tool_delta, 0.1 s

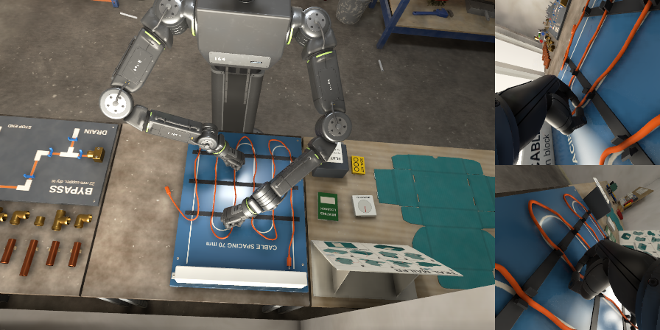R 47 1118 566, 0 99 -16, 100 0 -3, 0, tips 15 31 90, 16 44 92, 6 38 53, -9 36 47, -18 35 43. L 39 1115 337, -4 93 -37, 100 0 -8, 0, tips 15 -30 91, 16 -44 92, 6 -38 52, -9 -36 47, -18 -35 43. Base. Camera 1137, 8 89 46, 100 -9 0

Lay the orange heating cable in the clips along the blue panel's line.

R501499502500500500501t501509495i502490494m500500500r500500500l501499500 L501497503504500509501t501490495i502510494m500501501r500500500l501501501 B500500500
